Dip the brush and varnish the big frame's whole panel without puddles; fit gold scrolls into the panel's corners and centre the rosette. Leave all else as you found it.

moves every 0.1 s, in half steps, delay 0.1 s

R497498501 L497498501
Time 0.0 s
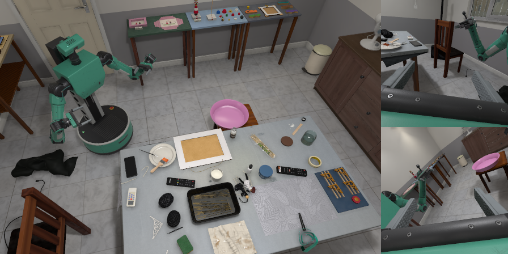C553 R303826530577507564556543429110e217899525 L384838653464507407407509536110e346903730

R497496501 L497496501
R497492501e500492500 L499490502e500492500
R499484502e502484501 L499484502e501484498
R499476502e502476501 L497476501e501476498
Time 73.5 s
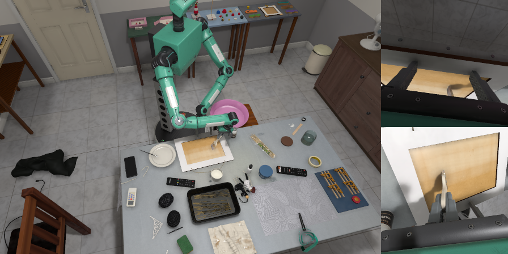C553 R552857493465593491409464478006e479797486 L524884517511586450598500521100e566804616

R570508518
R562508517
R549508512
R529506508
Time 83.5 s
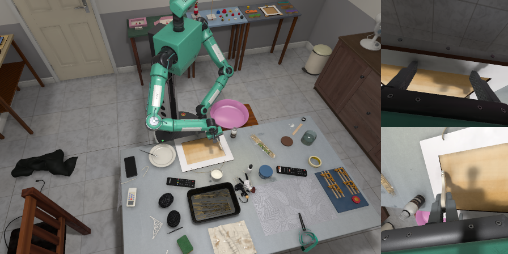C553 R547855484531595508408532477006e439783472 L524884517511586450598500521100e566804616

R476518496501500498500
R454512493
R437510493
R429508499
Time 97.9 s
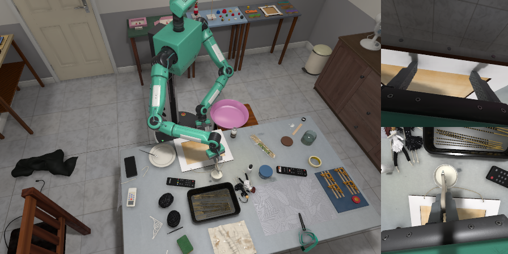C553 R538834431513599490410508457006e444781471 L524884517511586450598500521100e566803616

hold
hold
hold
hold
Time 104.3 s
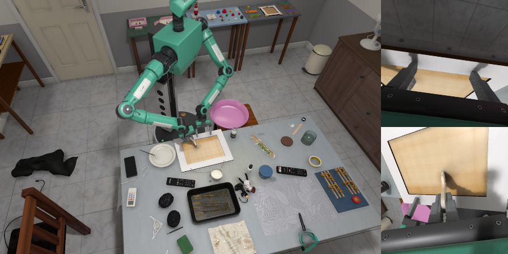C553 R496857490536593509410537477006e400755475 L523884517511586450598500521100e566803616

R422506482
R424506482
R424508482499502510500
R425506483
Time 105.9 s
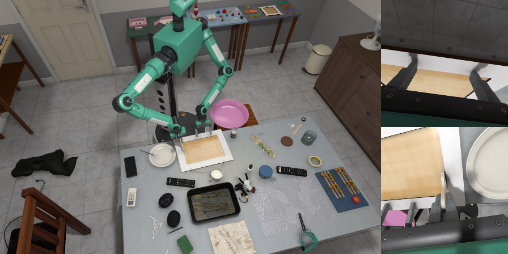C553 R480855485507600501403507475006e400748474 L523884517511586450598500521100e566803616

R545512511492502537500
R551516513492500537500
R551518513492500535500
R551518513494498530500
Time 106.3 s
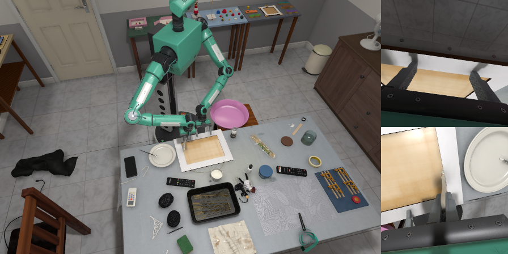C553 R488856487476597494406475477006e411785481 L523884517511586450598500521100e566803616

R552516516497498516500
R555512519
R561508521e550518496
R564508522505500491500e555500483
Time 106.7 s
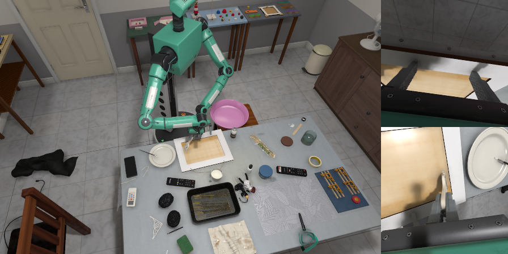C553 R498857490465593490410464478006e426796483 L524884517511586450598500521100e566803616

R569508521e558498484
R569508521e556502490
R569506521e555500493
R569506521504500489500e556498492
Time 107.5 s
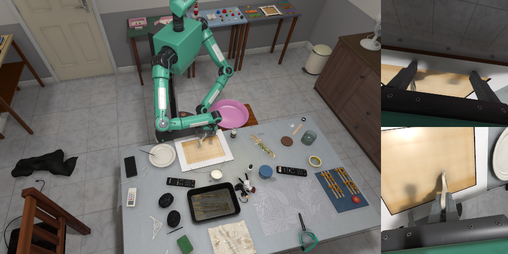C553 R523857497464593491410463478006e454796480 L524884518511586450598500521100e566803616

R564506530e550506509
R559506539e548504508
R554506546e549498506
R554506546e545502511
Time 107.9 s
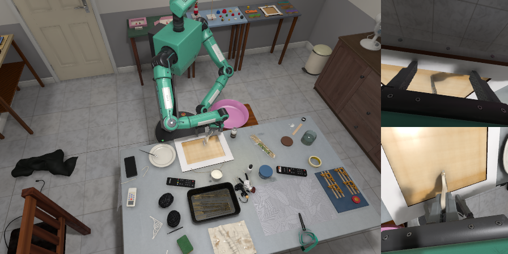C553 R535857504465593490410464478006e466796481 L524884518511586450598500521100e566804616

R556506540e548502514
R559506533e552492509
R563506526e552490509
R566506523
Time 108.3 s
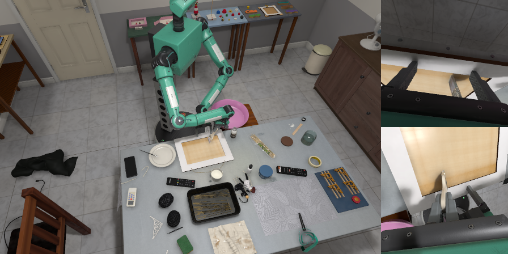C553 R546857510465593491409464478006e478795484 L524884518511586450598500521100e566803616

R569506521
R566506518
R558506516
R545506511
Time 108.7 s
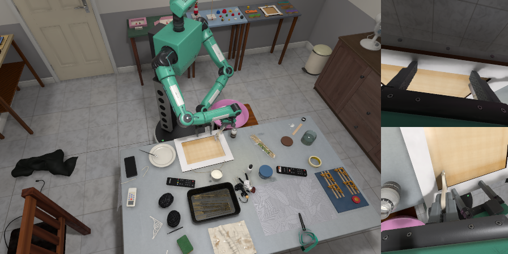C553 R558857514465593491409464478006e490795489 L524884518511586450598500521100e566804616

R527506507
hold
R506506502
hold
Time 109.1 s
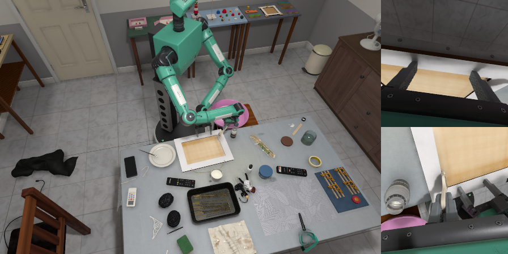C553 R561857514465593492409464478006e492795491 L524884518511586450598500521100e566804616

R504506501
R496504501504498482500
R484500497507498473500
R470500494510500463500
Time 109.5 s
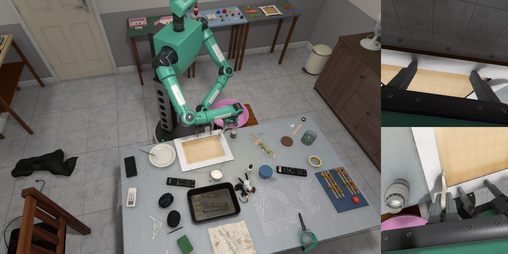C553 R559856514471595493407470477006e487795488 L524884518511586450598500521100e566804616

R463500492510502457500
R458504492510502457500
R458508494512500460500
R458510494512500460500
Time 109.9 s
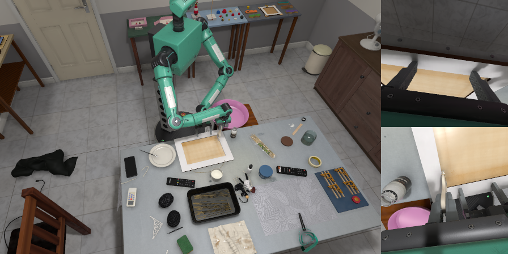C553 R551855512499600500403499476006e465794480 L524884518511586450598500521100e566803616

R455514495511500462500
R455518495511500462500
R453518495510500465500
R451518494507500479500
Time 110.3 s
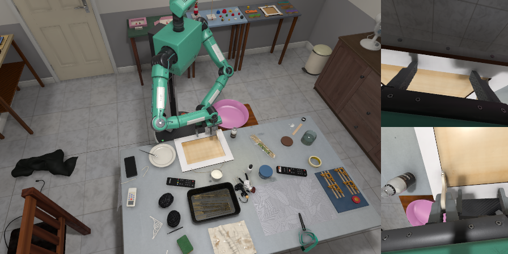C553 R542856510529595507407530477006e440790476 L524884518511586450598500521100e566804616

R448514491502498494500
R441510488
R436508484499500508500
R432508483
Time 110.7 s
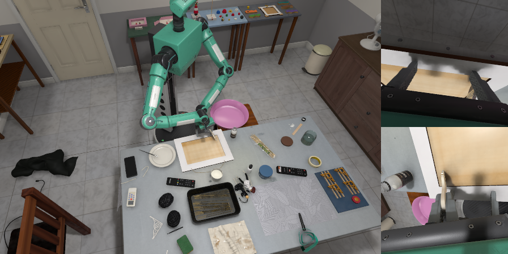C553 R532857508535593509409536478006e427783474 L524884518511586450598500521100e566804616

R431508485
R431508485
R431508485
R432508483
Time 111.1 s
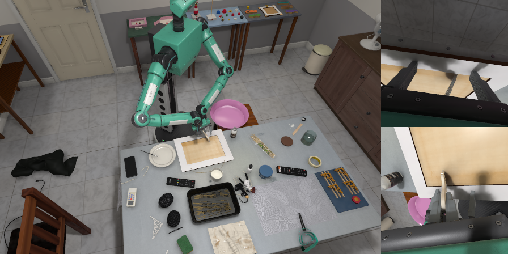C553 R519857505535593509410536478006e417774473 L524884518511586450598500521100e566804616

R432508483
R432508483
R432508483
R431506485
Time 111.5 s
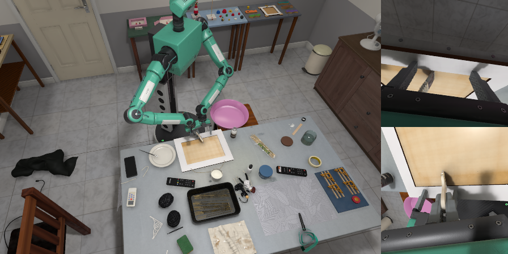C553 R507857501536593509410537478006e409763472 L524884518511586450598500521100e566804616

R431506485
R431508485
R432508483
R432506483
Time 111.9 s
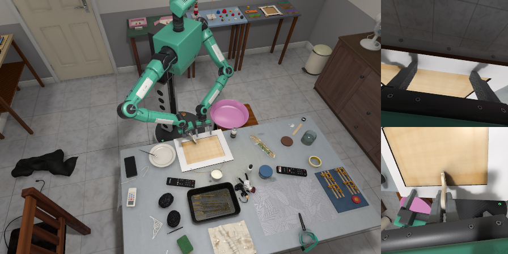C553 R494857499536593509410537477006e404751472 L524884517511586450598500521100e566804616

R430506482
R431506485
R431506485
R431506485
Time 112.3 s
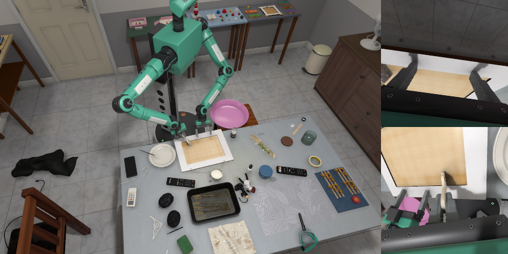C553 R482857495535593509410536477006e401739473 L524884517511586450598500521100e566804616

R434506484
R443506487
R455506491
R470506494
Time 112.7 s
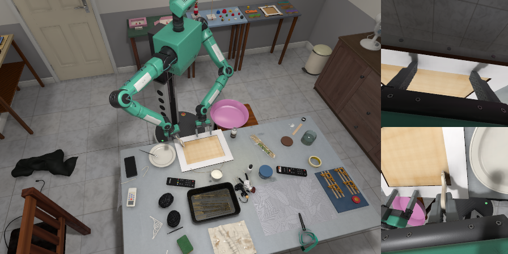C553 R471857493535593509410536477006e400731474 L524884517511586450598500521100e566804616

hold
hold
hold
R504504501496502518500
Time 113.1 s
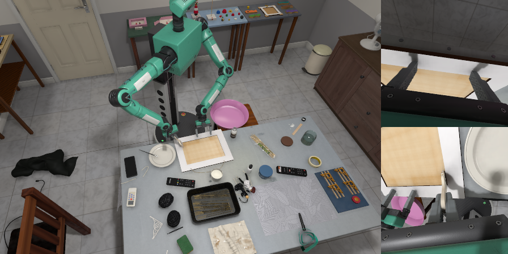C553 R470857492535593509410536477006e400730474 L524884517511586450598500521100e566804616

R516502503493502527500
R528502505492500537500
R536502506490500541500
R540506507490500543500
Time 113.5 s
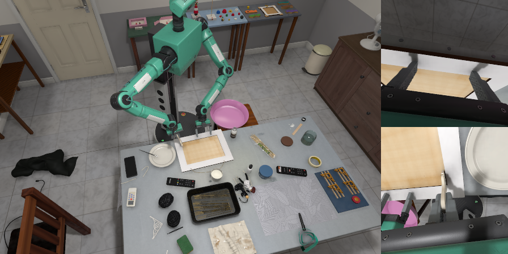C553 R476856494514599504404514476006e401740473 L524884517511586450598500521100e566804616

R542510508490500541500
R546512507491500539500e556628496
R548516508492500537500e572624499
R549520510491498533500e580616506
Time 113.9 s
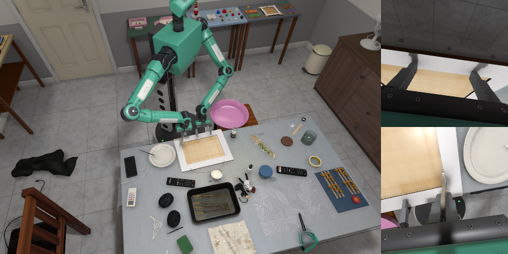C553 R484856495482598496404482477006e413766472 L524884517511586450598500521100e566804616

R547520510492498529500
R549516510497498516500
R555512512
R558508516
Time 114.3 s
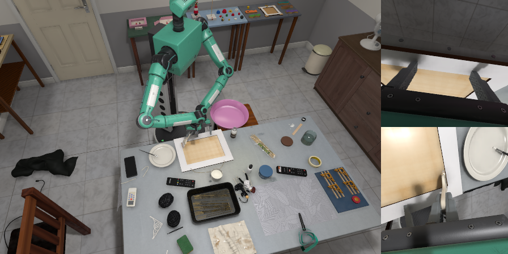C553 R493858497464593491410463478006e428783474 L524884517511586450598500521100e566803616

R562508517
R564508516
R564508516
R566506518
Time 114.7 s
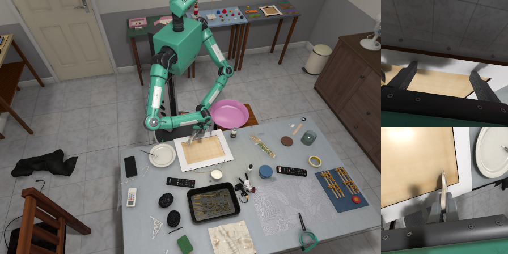C553 R505858500464593491410463478006e438790476 L524884517511586450598500521100e566803616

R564506518
R562508517
R562508517
R564508518
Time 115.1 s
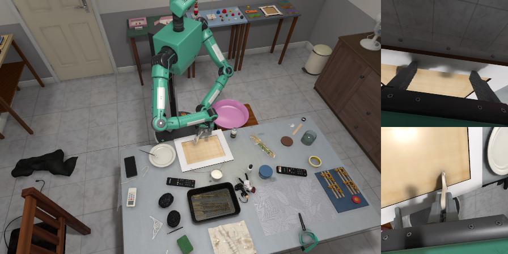C553 R516858503464593491410463478006e449795479 L524884518511586450598500521100e566803616

R564506516
R564506516e545504505
R564508518e549494500
R564508518e547496504
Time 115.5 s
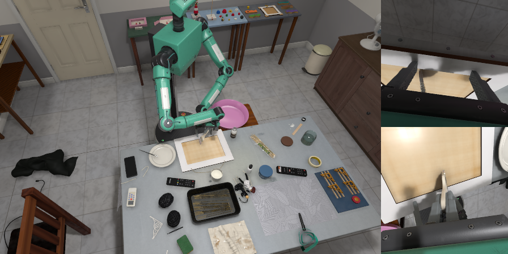C553 R528858506464593491410463478006e461796480 L524884518511586450598500521100e566804616

R564508518
R562506517
R564506518e545500511
R562508517e549488506
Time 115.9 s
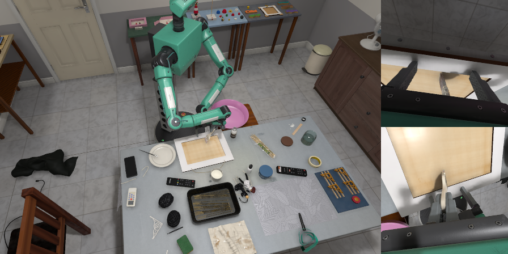C553 R539858509464593491410463478006e472797483 L524884518511586450598500521100e566803616

R563508515e546490507
R564506516502500488500
R562506517
R554506514
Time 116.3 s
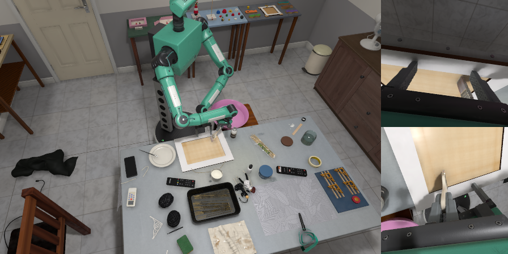C553 R551857512465593491410463478006e483795486 L524884518511586450598500521100e566803616

R543508510
R525508507
hold
R506508502
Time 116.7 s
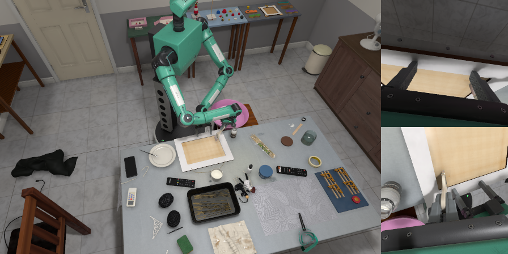C553 R556857513464593491410463478006e488795489 L524884518511586450598500521100e566803616

hold
hold
R502494501
R492480497e479480474
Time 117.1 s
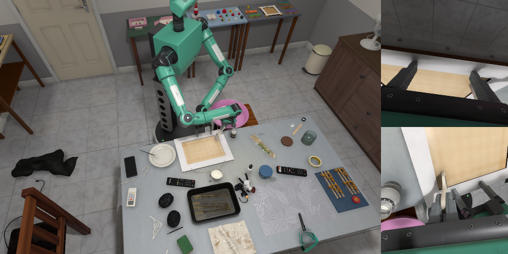C553 R556857513466594491409465477006e487795488 L524884518511586450598500521100e566804616

R459474490505500487500e447468452
R427476484506500483500e411470444
R404486478507500479500
R395492475506500477500
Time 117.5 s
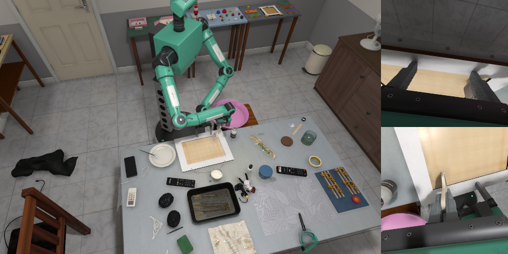C553 R544853510479598494405478476006e470790478 L524884518511586450598500521100e566803616

R394496476507500475500
R394498476509502474500e347462473
R395500475508502475500e346448481
R393502474507500475500
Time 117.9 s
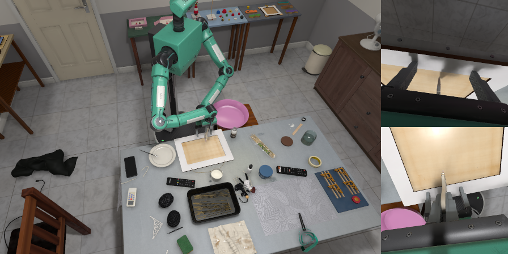C553 R521852505497600500403497476006e438781471 L524884518511586450598500521100e567804616

R394502476507500475500
R394504476507500475500
R394506476507500475500
R396506477507500473500
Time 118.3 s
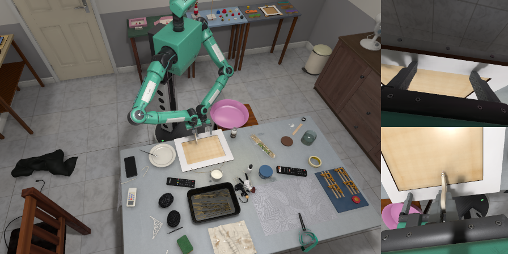C553 R499853499516599503404516476006e411759471 L524884518511586450598500521100e566803616

R398508478509500474500
R408510479508500477500
R441520486503500484500
R474526495502500494500
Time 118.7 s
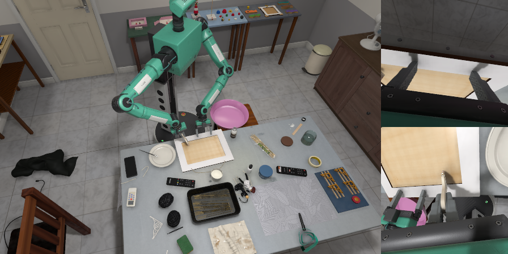C553 R481856495531595508408532477006e401738473 L524884518511586450598500521100e566803616

R484520497
R475512493
R467510493
R463510492
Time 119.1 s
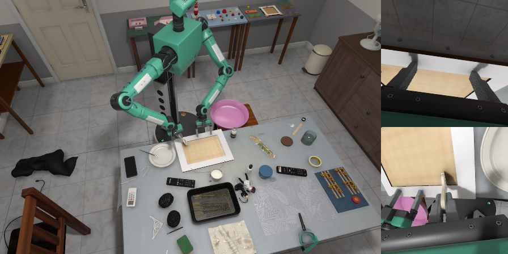C553 R477858494535593509410536477006e400736473 L524884518511586450598500521100e566803616

R463508492
R463508492
R467508493
R474508495
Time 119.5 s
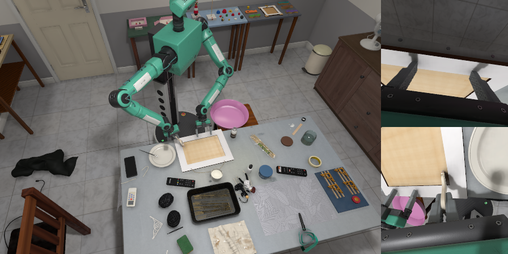C553 R471858493535593509410537477006e399731474 L524884517511586450598500521100e566803616

R482508496
hold
hold
hold
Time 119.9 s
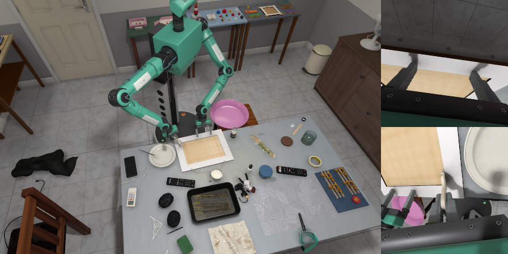C553 R470858492535593509410536477006e399731474 L524884517511586450598500521100e566803616

R496494501
R500482500499500508500
R501468496503492499500 L502518507
R499462491508484490500 L502508507
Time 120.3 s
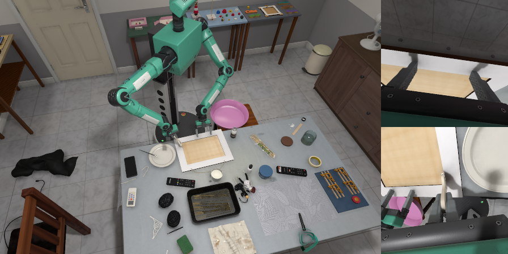C553 R469854492533594510409534475006e399727475 L524884517511586450598500521100e567803616

R497468490509482486500e510456501 L502498507
R499478491506486487500 L500488506
R496484492503488491500 L499478504
R494486492503488491500 L497474503
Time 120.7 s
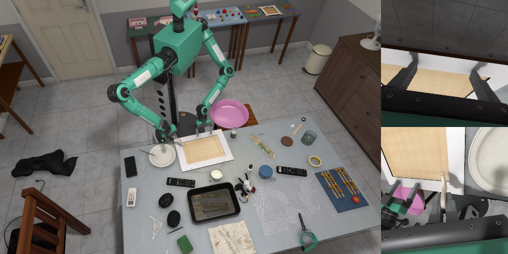C553 R469849489538590519415542468006e400719475 L524882518511587451598500521100e568802616

R498486495506488489500 L499474504
R497482490508484488500e474508514 L503468510501494503500
R497478484510478484500e474508514 L511458517504486508460
R498472480512472479500e477512513 L519454525506476513460
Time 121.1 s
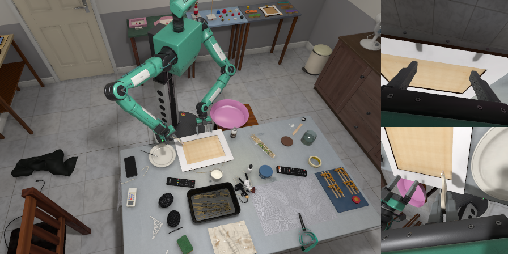C553 R468846486543586528424551461006e395720478 L525875520511587453597502525092e571800617

R501470479514470477500e480518510 L525454532509470516460
R501470477514470477500 L526454536511466517500
R503474478514470477500 L527454539511466517500
R510480478514470477500 L525454538511466517500e518502527
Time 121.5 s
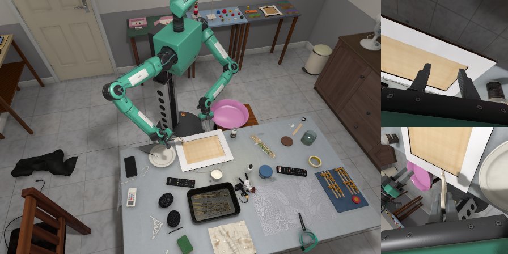C553 R468840481548574546443567452006e392723480 L530865526510592461587510547052e577799623

R520488479515470480500 L525454538511464517500
R530500481517472481500 L528454541511464517500
R537512483518472483500 L533454547509466516500
R547520486520470486500 L538454555508464513500
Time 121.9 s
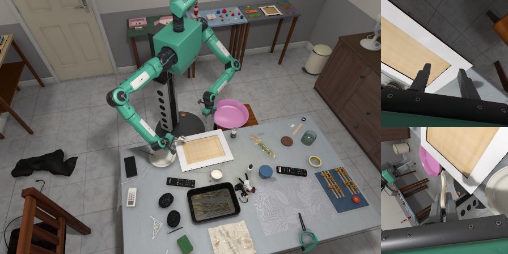C553 R474840476546561565464580452006e398735475 L536855535507595471571516569052e581799629

R553526488520470486500 L545454566508464513500
R549524492517476489500 L549454574508464513500e529498563
R535518495513482492500 L550454576508464513500
R520508498506490496500 L547454578508462513500
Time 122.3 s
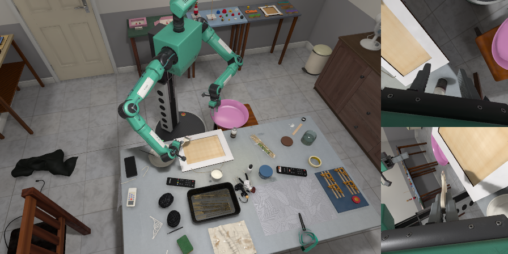C553 R484844474538548579479588457006e410751470 L546846549504597478549517586052e588798643

R506502502503496499500 L547454578508462513500
L547454578508464513500
R499500504 L549456578508464513500
L556464583509464511500e517490580
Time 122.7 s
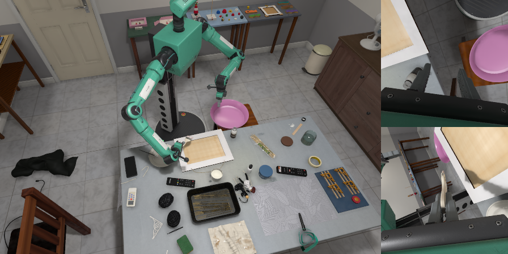C553 R485845474536547581480588458006e411753469 L556836565500599484522516596052e594795658

L560474590507464511500e513492593
L562482597505462510500e509486603
L563486600506462508500e506480608
L563486600506464508500
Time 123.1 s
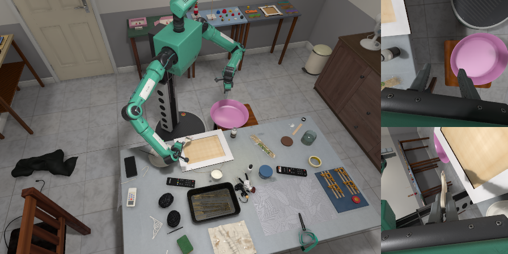C553 R485845474536547581480588458006e411753469 L569832584497599487494513599052e596792680

R499498502 L561486599506464508500
L561488599505464510500
L561486599505464510500
L553488586506468508500
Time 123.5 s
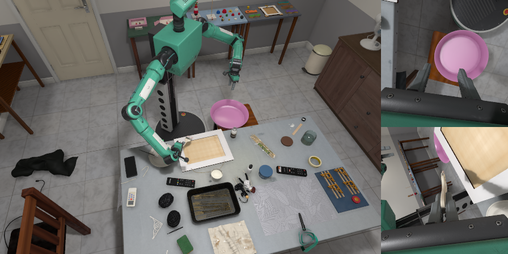C553 R485845474536547581480588458006e412753469 L582829604493599489468508594052e594784703

L538492562504476506500
L522496535503488503500
L509498516502496501500
hold
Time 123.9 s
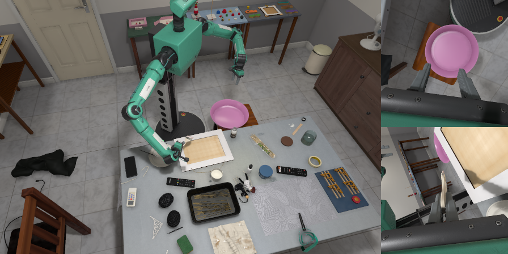C553 R485845474536547580480588458006e412754469 L588828613491599490457505590052e592780711

hold
hold
hold
hold
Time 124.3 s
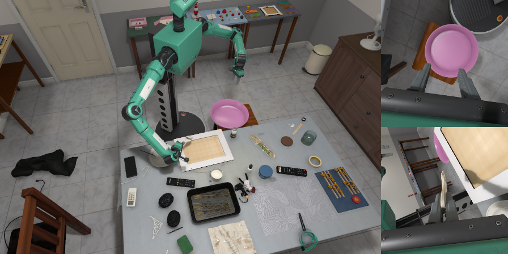C553 R485845474536547580480588458006e412753469 L588828613491599490457505590052e592780711

R498498506
hold
hold
hold
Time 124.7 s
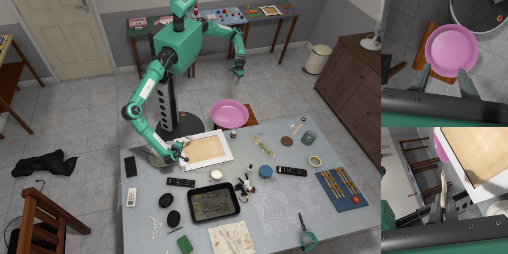C553 R485845474536547580480588458006e411753469 L588828613491599490457505590052e592780711

B500499499
B502491490
B505476474
B508460457
